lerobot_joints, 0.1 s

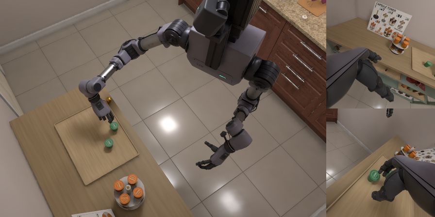R joints 3 47 91 82 -83 -75, 409 -440 107, 0 0 -100, 27 96 0, 56, tips 15 11 124, 24 82 125, 5 83 125, -11 40 66, -27 37 59. L joints -17 -3 140 26 -86 37, 357 142 208, -2 -72 -69, -95 -20 23, 96, tips 15 12 123, 26 -105 124, 5 -106 125, -16 -106 122, -40 -102 103. Torso joints 713. Base. Camera 940 240 1614, -43 -25 -87, -53 85 2
{"right_j1.pos": 3.0, "right_j2.pos": 46.6, "right_j3.pos": 90.5, "right_j4.pos": 82.2, "right_j5.pos": -83.1, "right_j6.pos": -75.4, "right_grip.pos": 59, "right_thumb_x.pos": 14.7, "right_thumb_y.pos": 11.1, "right_thumb_z.pos": 124.2, "right_index_x.pos": 23.7, "right_index_y.pos": 82.4, "right_index_z.pos": 125.3, "right_middle_x.pos": 5.0, "right_middle_y.pos": 82.5, "right_middle_z.pos": 124.9, "right_ring_x.pos": -11.3, "right_ring_y.pos": 39.9, "right_ring_z.pos": 66.0, "right_little_x.pos": -27.0, "right_little_y.pos": 37.4, "right_little_z.pos": 59.0, "left_j1.pos": -17.0, "left_j2.pos": -2.9, "left_j3.pos": 140.4, "left_j4.pos": 25.6, "left_j5.pos": -86.4, "left_j6.pos": 37.2, "left_grip.pos": 100, "left_thumb_x.pos": 15.0, "left_thumb_y.pos": 12.0, "left_thumb_z.pos": 123.1, "left_index_x.pos": 25.9, "left_index_y.pos": -105.4, "left_index_z.pos": 124.4, "left_middle_x.pos": 5.0, "left_middle_y.pos": -106.2, "left_middle_z.pos": 125.3, "left_ring_x.pos": -16.1, "left_ring_y.pos": -106.3, "left_ring_z.pos": 121.7, "left_little_x.pos": -39.7, "left_little_y.pos": -102.0, "left_little_z.pos": 103.2, "t1.pos": 713.5, "forward.pos": 0.0, "left.pos": 0.0, "turn_left.pos": 0.0}

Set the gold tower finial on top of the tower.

{"right_j1.pos": 3.1, "right_j2.pos": 46.3, "right_j3.pos": 90.6, "right_j4.pos": 81.9, "right_j5.pos": -83.1, "right_j6.pos": -75.4, "right_grip.pos": 59, "right_thumb_x.pos": 14.7, "right_thumb_y.pos": 10.6, "right_thumb_z.pos": 124.2, "right_index_x.pos": 23.8, "right_index_y.pos": 82.1, "right_index_z.pos": 125.3, "right_middle_x.pos": 5.0, "right_middle_y.pos": 82.6, "right_middle_z.pos": 124.9, "right_ring_x.pos": -11.3, "right_ring_y.pos": 39.9, "right_ring_z.pos": 66.1, "right_little_x.pos": -27.3, "right_little_y.pos": 37.3, "right_little_z.pos": 59.1, "left_j1.pos": -17.0, "left_j2.pos": -2.4, "left_j3.pos": 140.4, "left_j4.pos": 25.8, "left_j5.pos": -86.1, "left_j6.pos": 37.5, "left_grip.pos": 100, "left_thumb_x.pos": 15.0, "left_thumb_y.pos": 11.9, "left_thumb_z.pos": 123.1, "left_index_x.pos": 25.9, "left_index_y.pos": -105.4, "left_index_z.pos": 124.4, "left_middle_x.pos": 5.0, "left_middle_y.pos": -106.2, "left_middle_z.pos": 125.3, "left_ring_x.pos": -16.1, "left_ring_y.pos": -106.3, "left_ring_z.pos": 121.7, "left_little_x.pos": -39.7, "left_little_y.pos": -102.0, "left_little_z.pos": 103.2, "t1.pos": 713.5, "forward.pos": -36.8, "left.pos": -26.7, "turn_left.pos": -5.1}
